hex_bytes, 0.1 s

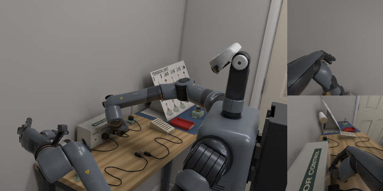R -78 817 1642, -43 79 43, 81 12 58, 0, tips 18 35 123, 24 57 124, 6 45 64, -14 42 56. L -253 508 1008, 16 14 98, 98 7 -17, 96, tips 17 13 122, 29 -106 123, 6 -107 125, -18 -107 121. Base. Camera 866, 3 35 94, 100 -9 0

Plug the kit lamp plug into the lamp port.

800800800800800800FFF7EC7DA80D80083480D8008008008008008008008057FE800800800000800800800800800800800800800800800800800800800
